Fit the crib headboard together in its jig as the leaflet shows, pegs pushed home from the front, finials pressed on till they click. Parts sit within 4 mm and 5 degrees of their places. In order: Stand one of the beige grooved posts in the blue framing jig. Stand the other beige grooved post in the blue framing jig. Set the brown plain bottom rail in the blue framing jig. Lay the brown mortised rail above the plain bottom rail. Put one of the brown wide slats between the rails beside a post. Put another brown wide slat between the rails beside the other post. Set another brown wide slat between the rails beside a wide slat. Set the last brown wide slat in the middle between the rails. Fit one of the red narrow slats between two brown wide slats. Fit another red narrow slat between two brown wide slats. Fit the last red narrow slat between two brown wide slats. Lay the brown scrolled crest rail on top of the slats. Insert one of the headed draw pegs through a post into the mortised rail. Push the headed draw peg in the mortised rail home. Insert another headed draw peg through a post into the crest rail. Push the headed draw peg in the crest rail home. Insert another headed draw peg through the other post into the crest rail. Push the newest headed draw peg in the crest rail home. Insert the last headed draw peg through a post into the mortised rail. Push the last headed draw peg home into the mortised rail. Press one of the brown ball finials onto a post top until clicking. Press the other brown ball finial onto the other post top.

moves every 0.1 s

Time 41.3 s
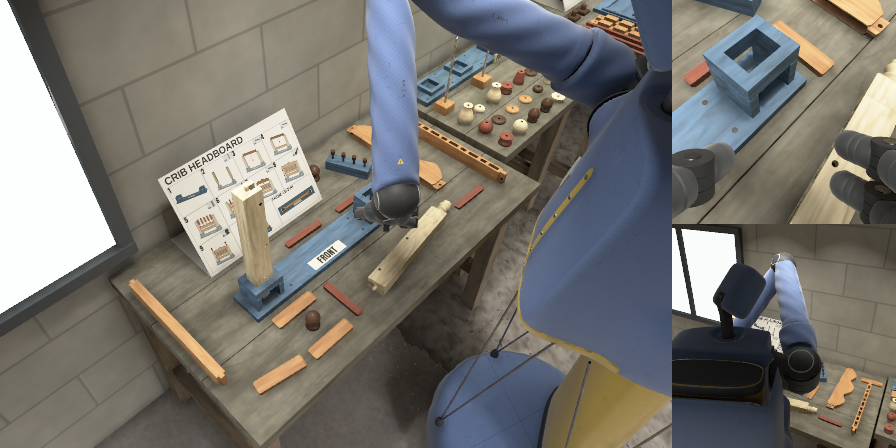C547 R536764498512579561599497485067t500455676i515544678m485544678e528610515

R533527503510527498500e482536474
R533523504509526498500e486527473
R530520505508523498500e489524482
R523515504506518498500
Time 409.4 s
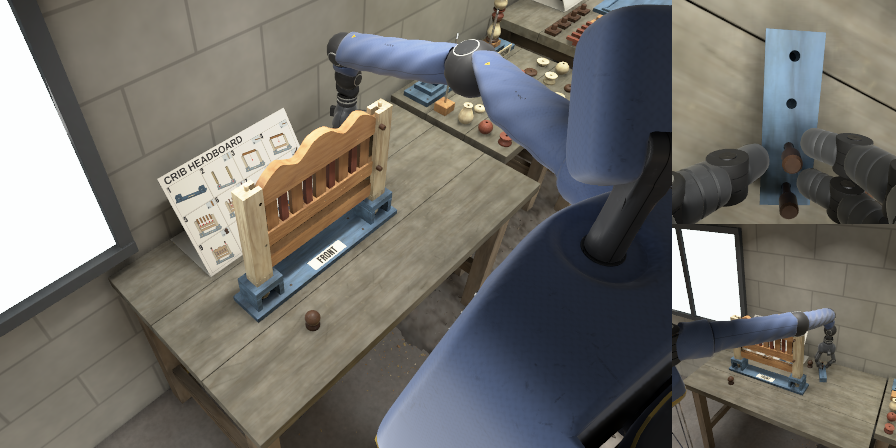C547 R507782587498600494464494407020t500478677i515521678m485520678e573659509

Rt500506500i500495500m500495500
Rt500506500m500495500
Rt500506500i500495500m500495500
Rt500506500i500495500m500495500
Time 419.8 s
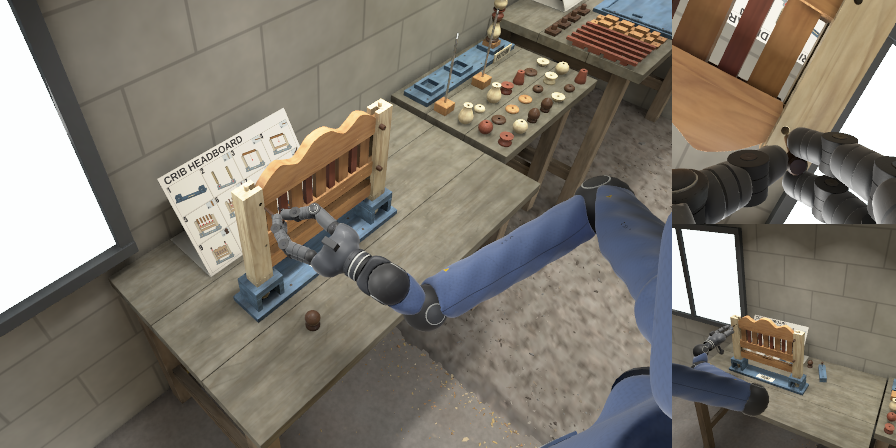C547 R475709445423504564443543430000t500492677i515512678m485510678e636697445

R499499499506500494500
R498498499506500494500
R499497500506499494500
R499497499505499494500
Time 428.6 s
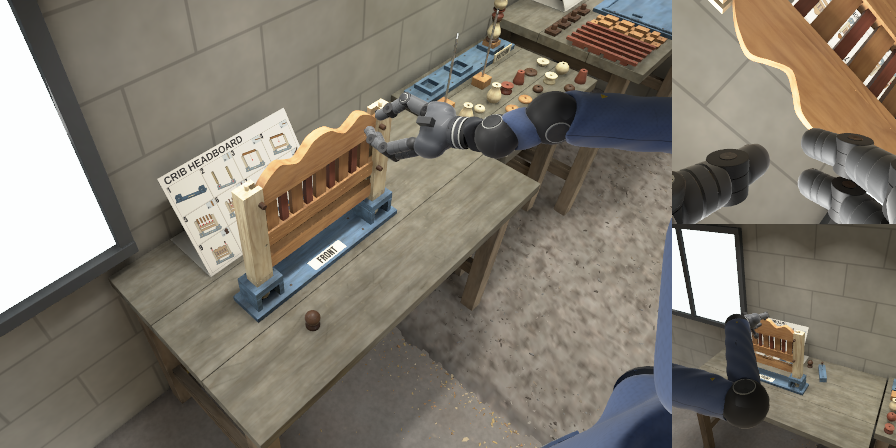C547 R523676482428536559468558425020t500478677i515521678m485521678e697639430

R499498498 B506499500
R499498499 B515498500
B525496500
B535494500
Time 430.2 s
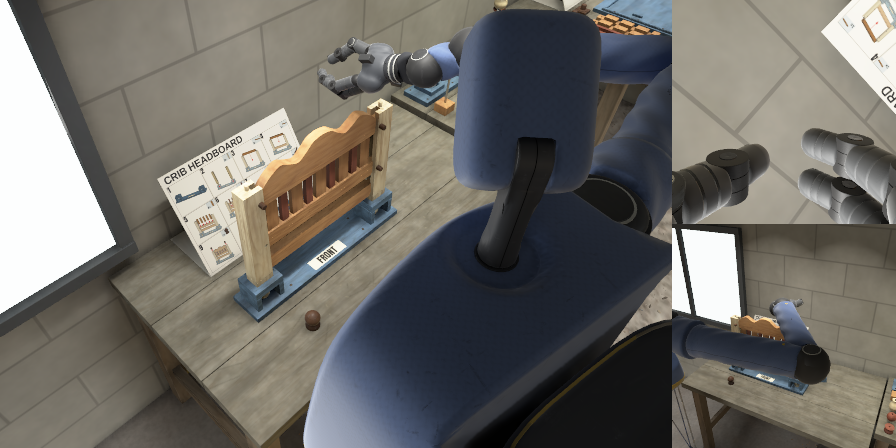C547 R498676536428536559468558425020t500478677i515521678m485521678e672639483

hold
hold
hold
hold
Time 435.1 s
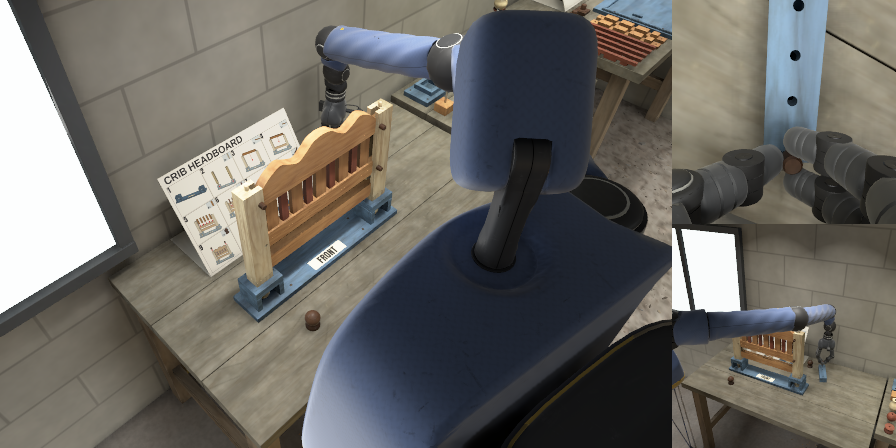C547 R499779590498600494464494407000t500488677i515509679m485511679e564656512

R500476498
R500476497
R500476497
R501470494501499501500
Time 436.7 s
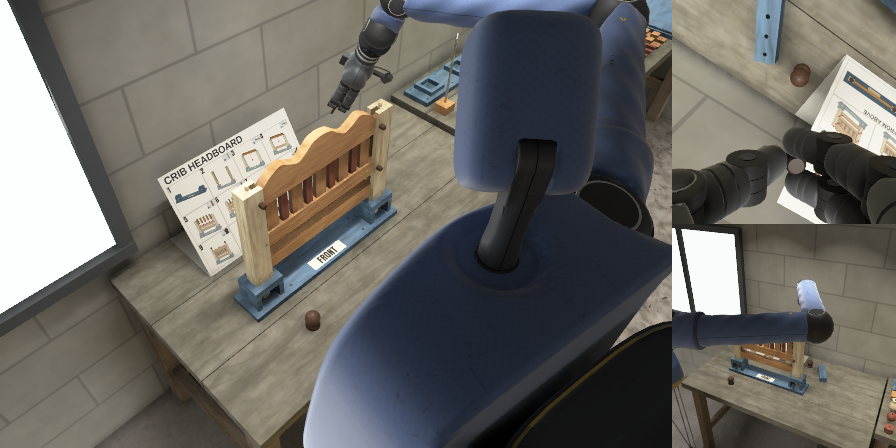C547 R503711557465588531472521406000t500491677i515508678m485512678e638628503

R504443463512496510500
R504443463512496510500e542496477
R504446465511496510500e539497477
R503450467510497510500e533498479
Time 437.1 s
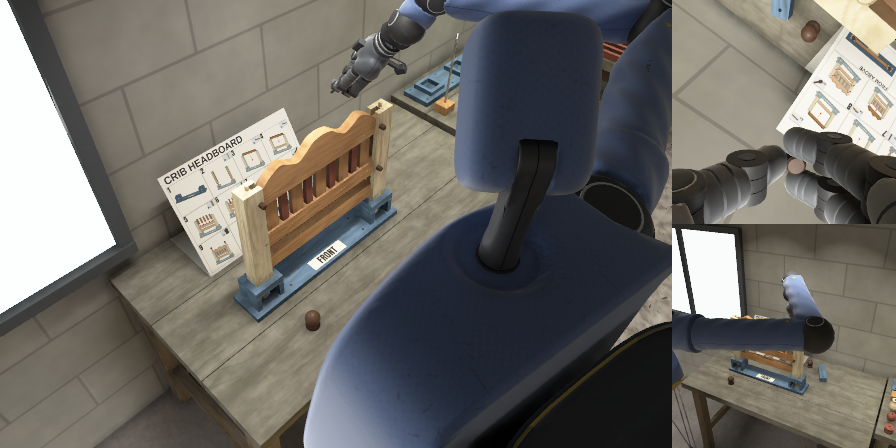C547 R505688543451576543473534410000t500491677i515508678m485512678e655626494

R503461474508497508500
R501471482506498505500
R500484490503498503500
R499493495501499501500
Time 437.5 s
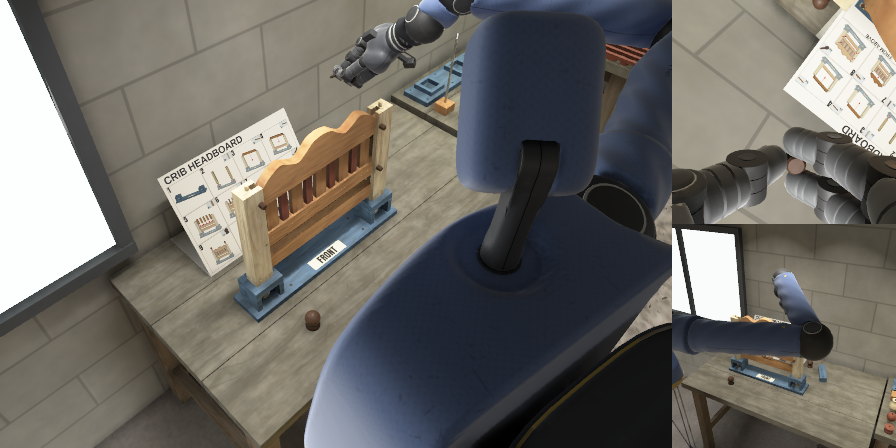C547 R506675535443567548473540412000t500491677i515508678m485512678e662626490

R500498498
hold
hold
hold
B499501500
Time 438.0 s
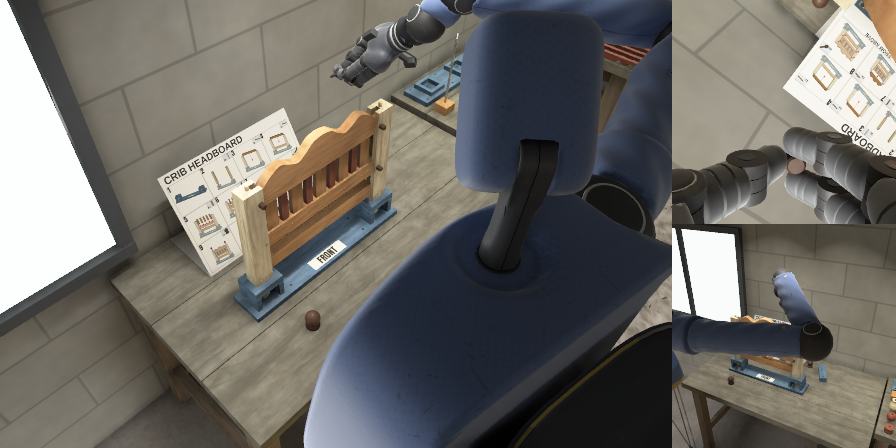C547 R506675535443567548473539412000t500491677i515508678m485512678e662626489

B492506500
B481514501
B470522501
B461529501
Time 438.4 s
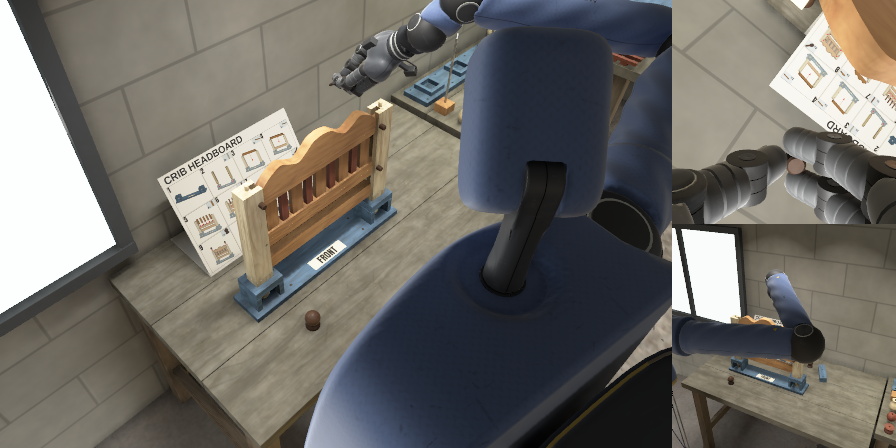C547 R506675524443567548473539412000t500491677i515508678m485512678e662625481

B454534501
B450537501
B449538501
B450537501
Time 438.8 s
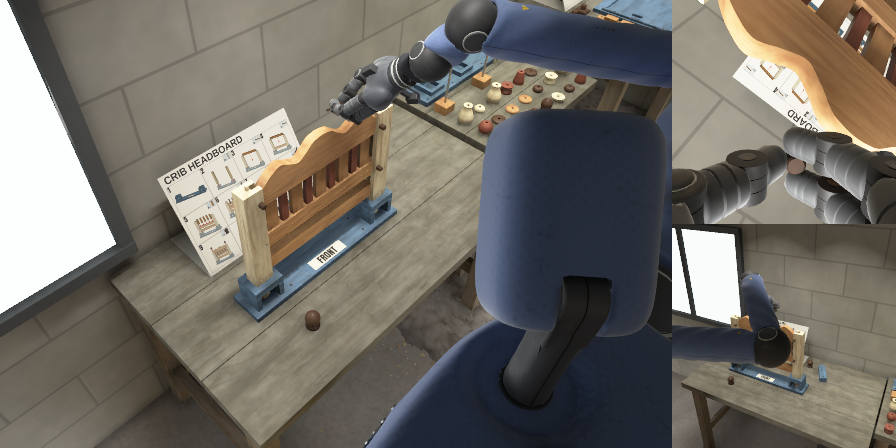C547 R504675498443567548473540412000t500491677i515508678m485512678e661626456

B456533500
B463527500
B473520500
B484512501
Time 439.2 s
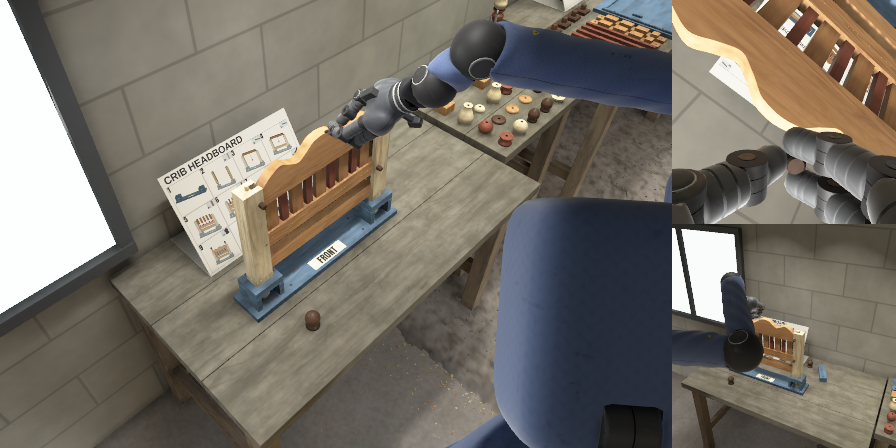C547 R504675480443567548473540412000t500491677i515508678m485512678e660626437

hold
hold
hold
hold
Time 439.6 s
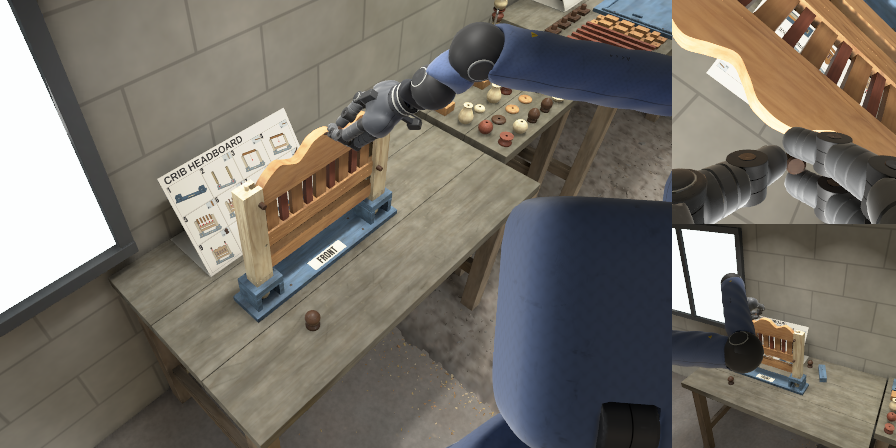C547 R503676481443567547473539412000t500491677i515508678m485512678e660626435

R499495494
hold
hold
hold
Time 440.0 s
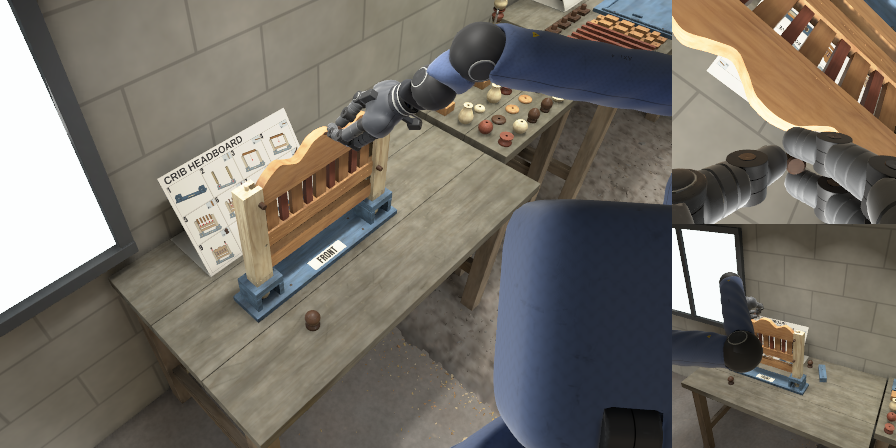C547 R503675480443567547473540412000t500491677i515508678m485512678e660626435

R495510492504499503500
R489522485509499506500
R486532479512499507500
R485534477514498508500
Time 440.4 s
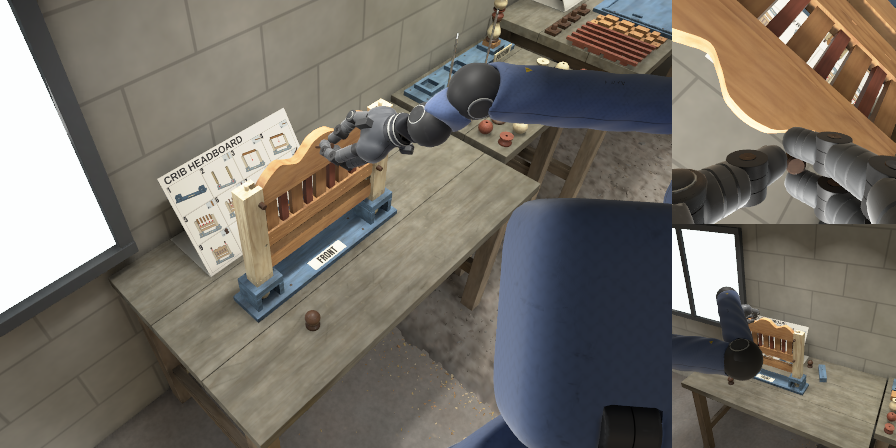C547 R499684475438556554471548417000t500491677i515508678m485512678e661631435

R485536476513498509500
R487535478511498508500
R488532479510499507500e506527494
R489530480509499506500e503525497
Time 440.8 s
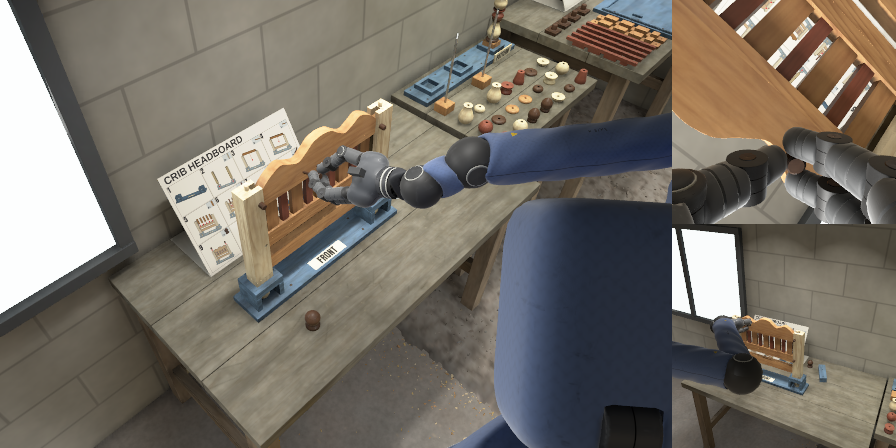C547 R493698466432541560467557424000t500491677i515508678m485512678e663642434

R490529481508499505500
R491529482508499505500
R491529483507499505500
R491528483507500505500
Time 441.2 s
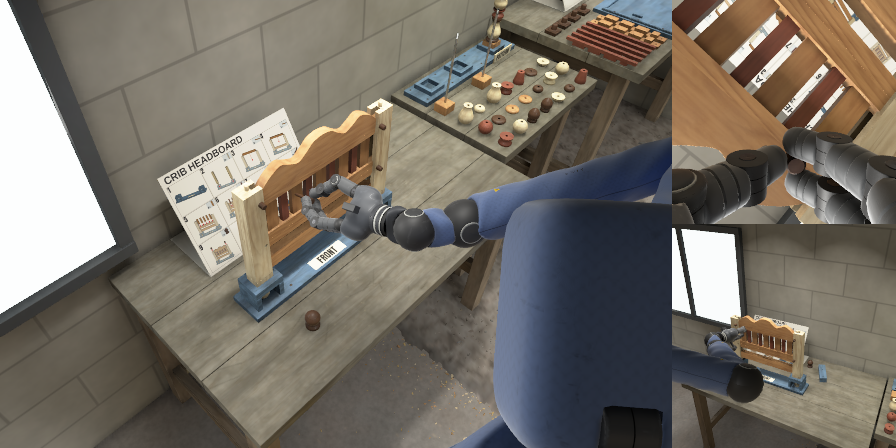C547 R489710460429531563465561429000t500491677i515508678m485512678e660654435

R491530482508500505500
R490533480508500505500
R489534479508500505500e469551506
R488538477509501505500e464557504
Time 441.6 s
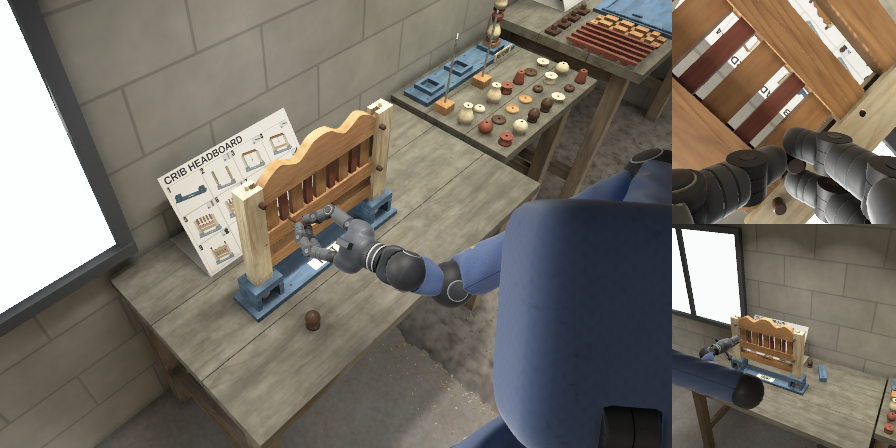C547 R485723452427521565461566435000t500491677i515508678m485512678e649673438

R487544475510501505500e461564499
R486546473510501506500e462566493
R486541477509501506500e466556491
R486532484507501504500e473543491
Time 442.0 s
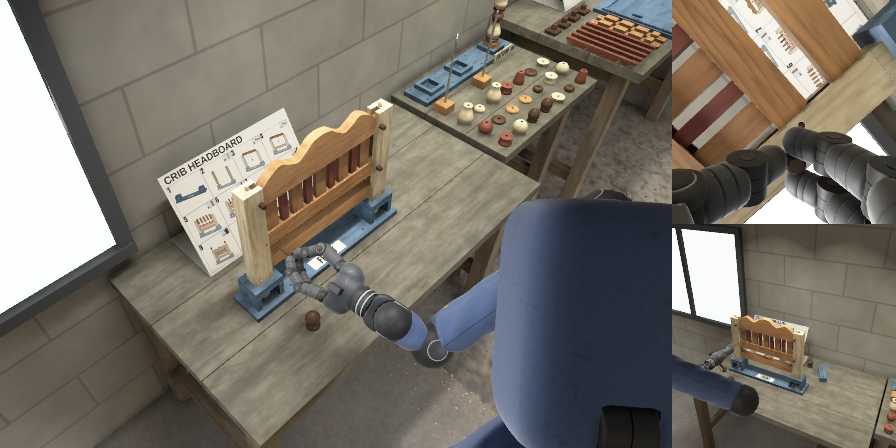C547 R480741443426507567456570444000t500491677i515508678m485512678e634697436

R486517495504501502500e486528491
R487507503502500501500e497517492
R492500504e502506495
hold
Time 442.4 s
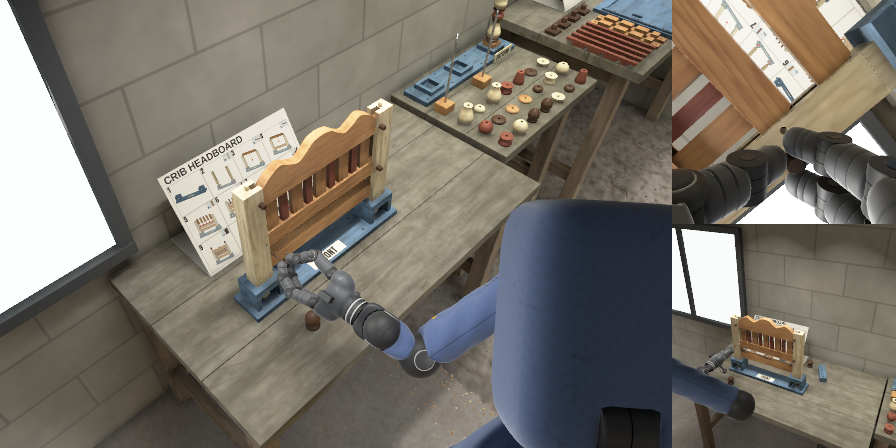C547 R475744444426504567455571446000t500491677i515508678m485512678e630706433

R500498499
hold
hold
R499499499502500498500
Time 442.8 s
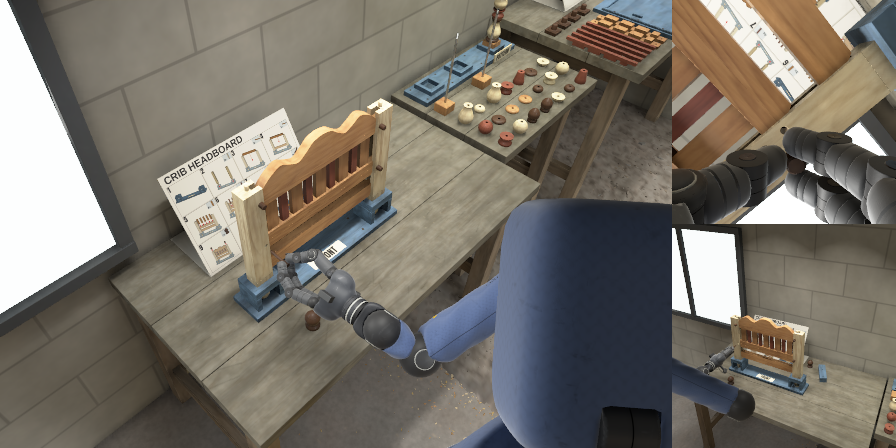C547 R475744444426504567455571446000t500491677i515508678m485512678e630706433

R499498499504500495500
R498498499505500494500
R498498499506500494500
R499498499506500494500
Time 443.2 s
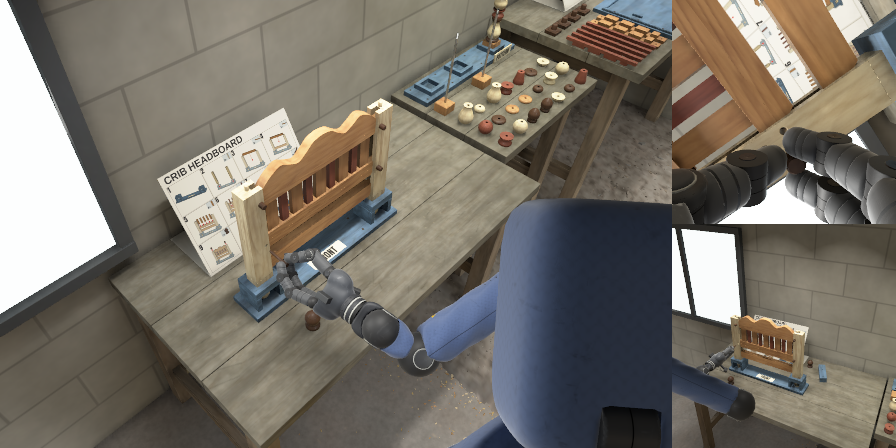C547 R475744444426505567461578452000t500491677i515508678m485512678e630706433

R499498500506500494500
R499498500505500494500
R498498499505500494500
R499497499505500494500
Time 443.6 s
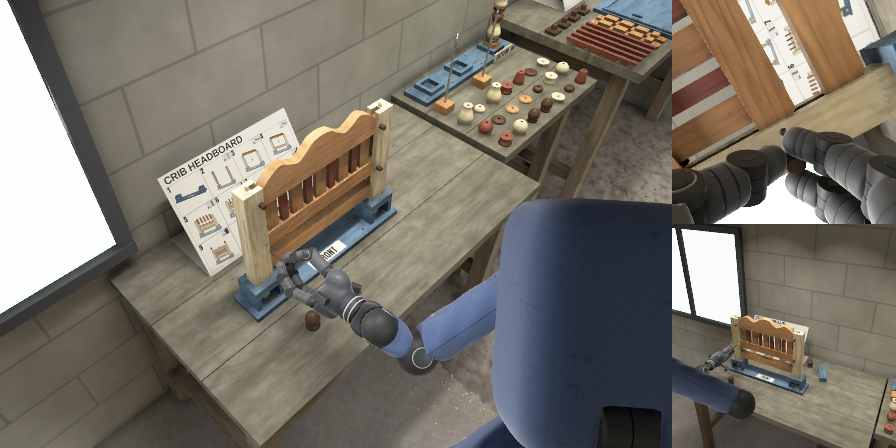C547 R474744444427507568468585458000t500491677i515508678m485512678e629706433

R499498499506500495500e499497503
R499498499506500494500
R498498499505500494500
R498498499505500494500
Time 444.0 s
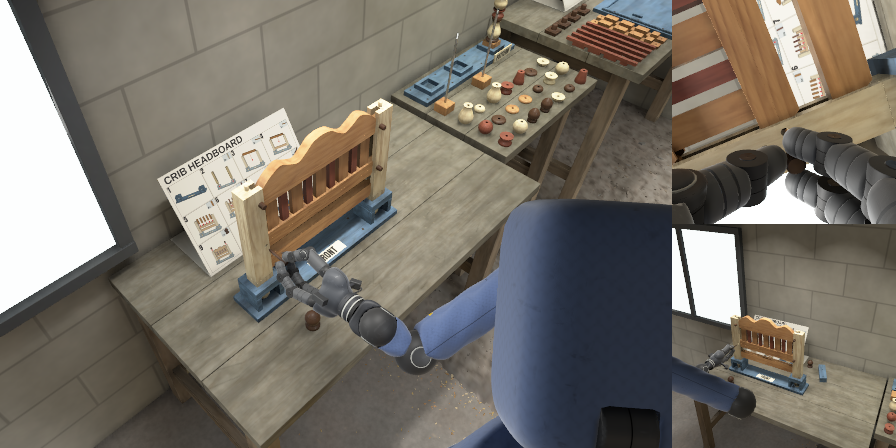C547 R474743445427507568476590465000t500491677i515508678m485512678e628705434

R499498499506500494500
R499498499506500494500
R499498499505500494500
R499499499505500494500
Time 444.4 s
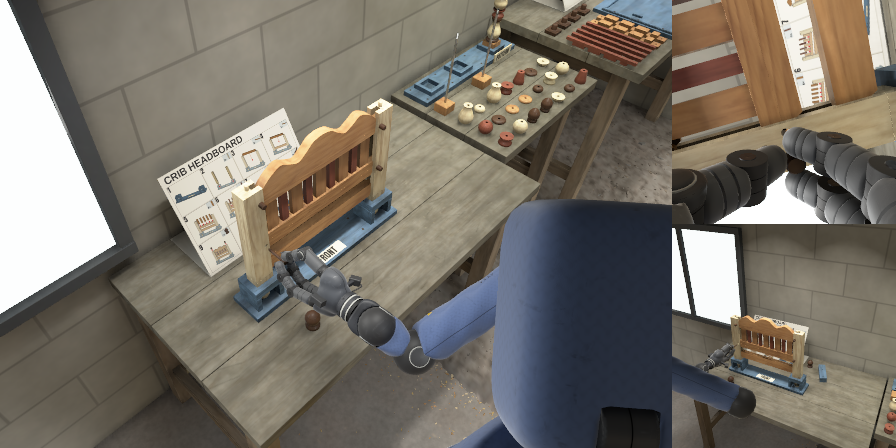C547 R474743445428508569484595472000t500491677i515508678m485512678e628706434

R499498499505500494500
R499498499506500494500
R498498499506500494500e498495504
R498498499505500494500
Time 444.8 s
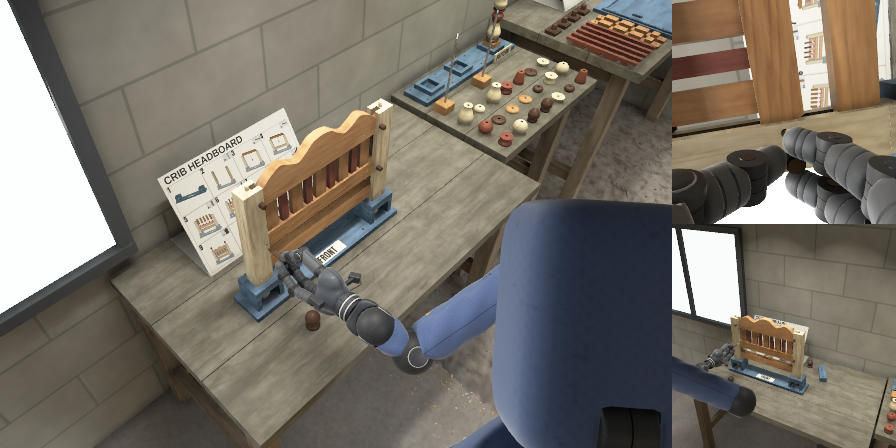C547 R473743445428508569492598480000t500491677i515508678m485512678e626705435

R498498500505500494500
R499498500506500494500
R499497499506500494500
R499497499505500495500
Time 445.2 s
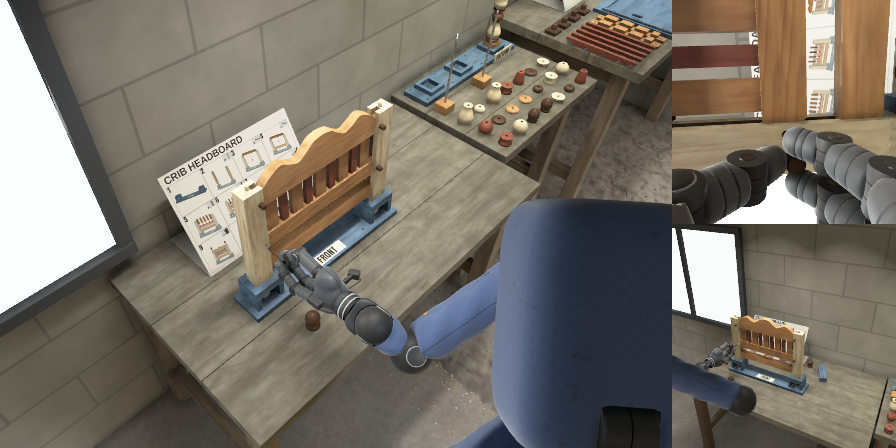C547 R473743445429509570500599488000t500491677i515508678m485512678e625705435

R498498499505500495500
R497499500505500495500
R497498501503500496500
R498498501
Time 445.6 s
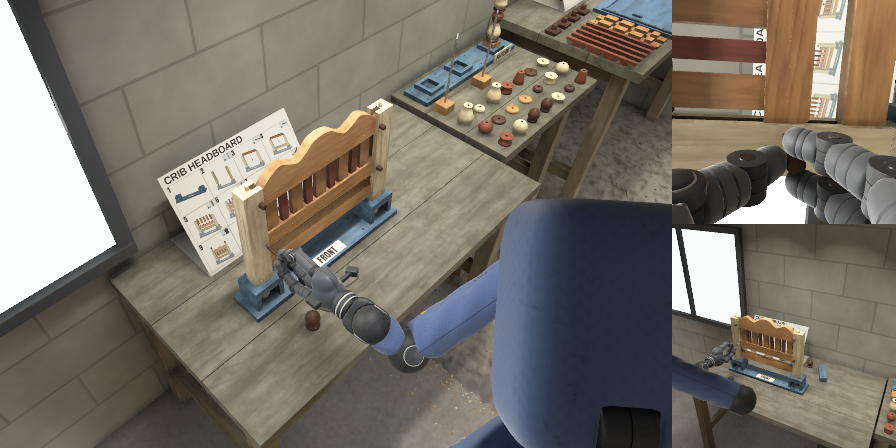C547 R472742446429509570506600493000t500491677i515508678m485512678e624705436

hold
hold
R500499498501500500500
hold
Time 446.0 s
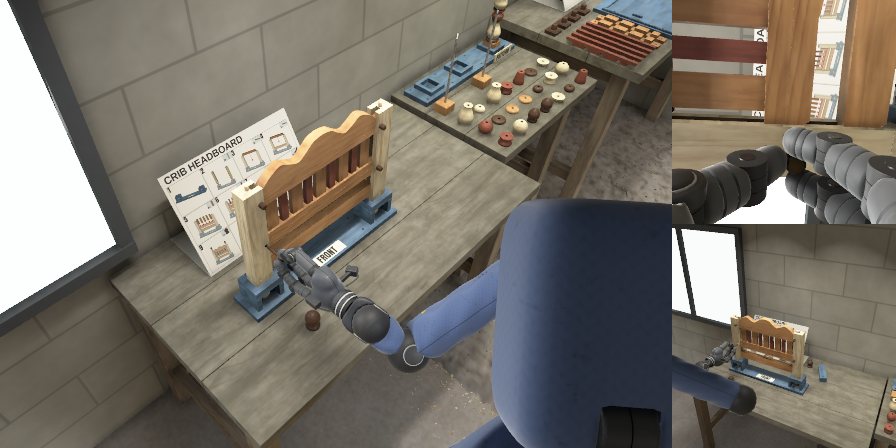C547 R472743446429509570506600493000t500491677i515508678m485512678e624705436

R499499499
R497498500
R496498501500501500500
R496498502
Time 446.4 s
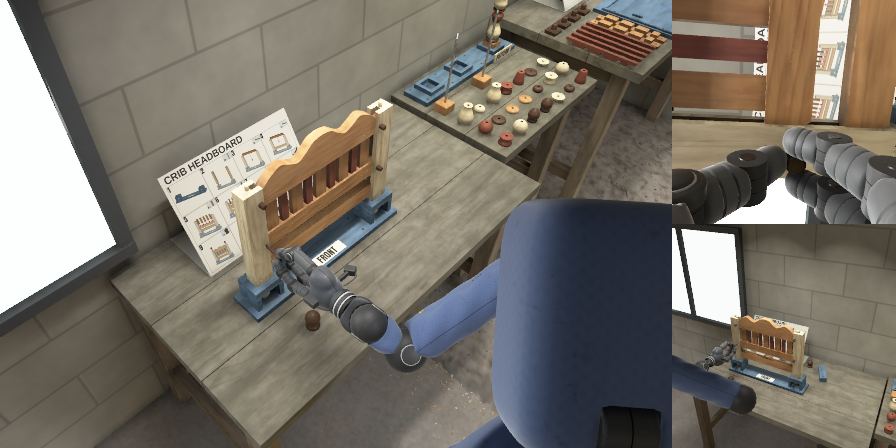C547 R471743447430509571506600493000t500491677i515508678m485512678e623706436

R497499502
hold
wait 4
R500499499
hold
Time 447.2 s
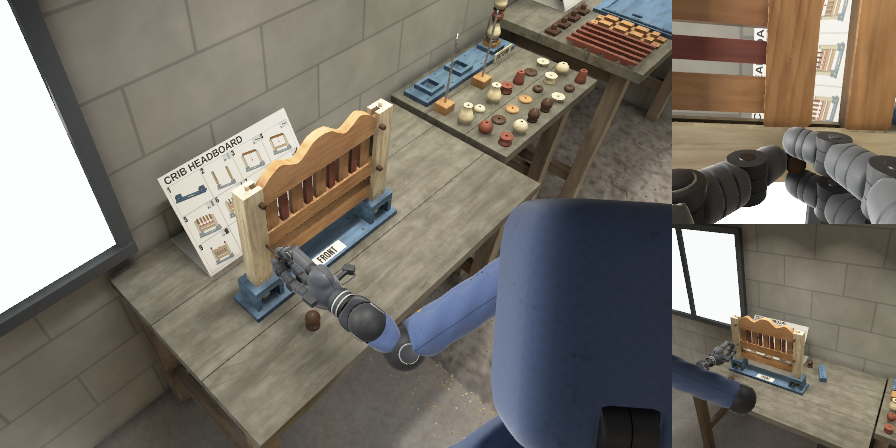C547 R470743448430509571506600493000t500491677i515508678m485512678e623706436

hold
hold
R497499502
R493498505500501500500
R491498507e492497505
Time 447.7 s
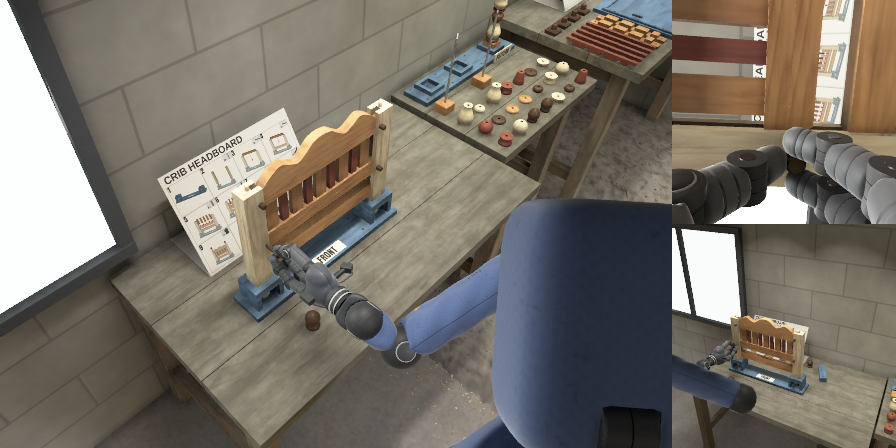C547 R469743449431509571506600493000t500491677i515508678m485512678e622706436

R490499508e492495506
R490498508
R491498507
R494499504
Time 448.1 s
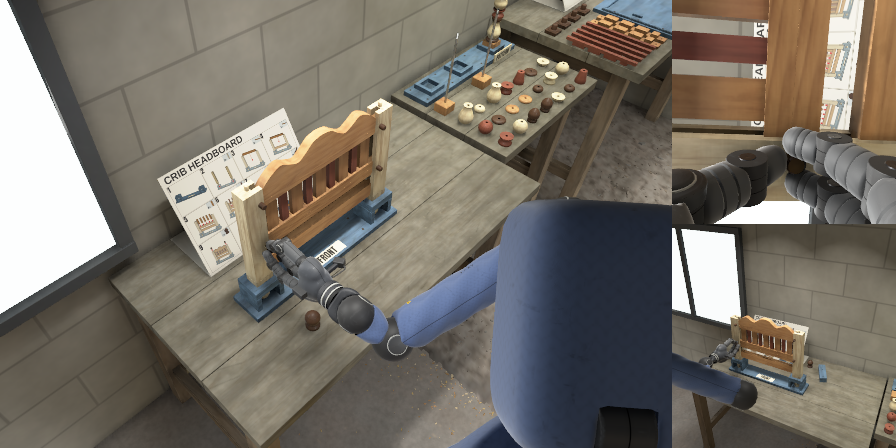C547 R465743453431509572506600493000t500491677i515508678m485512678e619705438

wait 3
Rm500497499
R500498498t500501499i500500499m500499499
Rt500494500i500506500m500503500
Rt500489500i500511500m500508500
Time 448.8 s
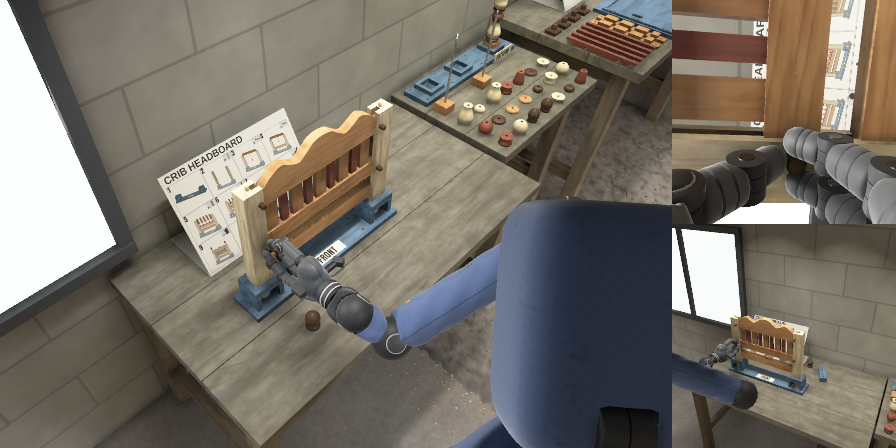C547 R465743453431509571506600493000t500490676i515510678m485513678e618705438

R500499498t500488500i500511500m500508500
Ri500509500m500507500
Ri500504500m500503500
Rt500499500
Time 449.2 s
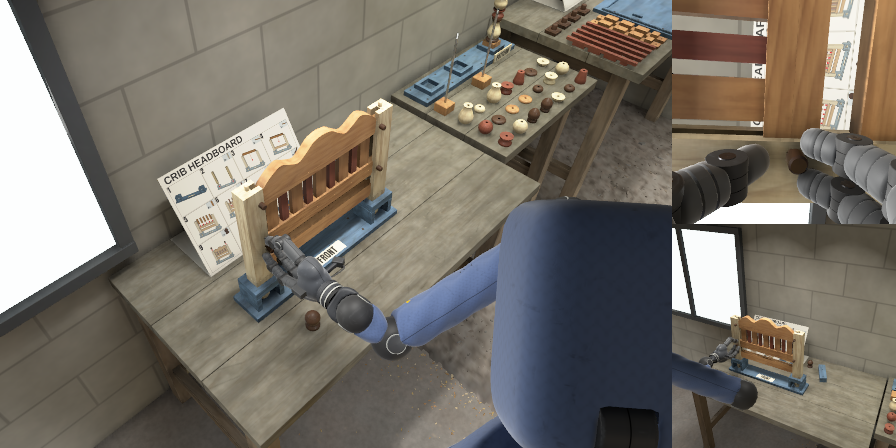C547 R465743453431509571506600493021t500478676i515521678m485521678e618705438

hold
R504498494
R511499488
R513502486
R510506488
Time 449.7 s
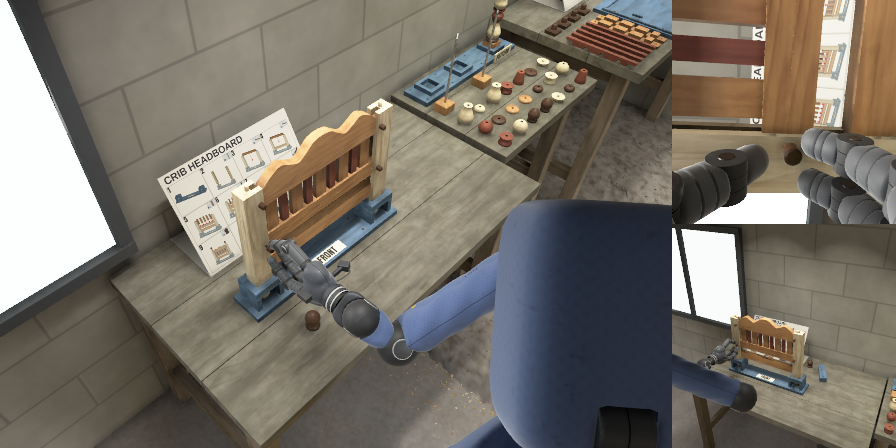C547 R468743450431509571506600493021t500478676i515521678m485521678e621706437

R504512492e500505497
R500518497e497506497
R496515502e495504499
R493507506
